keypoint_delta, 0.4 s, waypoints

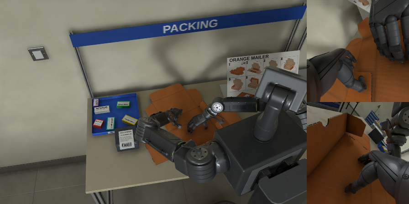R 186 1313 902, -3 100 1, -97 -2 -25, 81, tips 14 -7 103, 18 87 105, 3 90 106, -10 90 102, -23 88 86. L 77 1310 977, 9 98 16, -48 18 -86, 29, tips 13 -11 90, 13 -67 91, 5 -36 62, -8 -34 55, -18 -33 50. Base. Camera 1327, -4 76 65, 100 5 0

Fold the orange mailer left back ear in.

R498511499506497499506502499t501501500i501502500m500506500r500500500l500499500 L490425486498500499501501497t501500500i500500500m500500499l500500500 B500500500
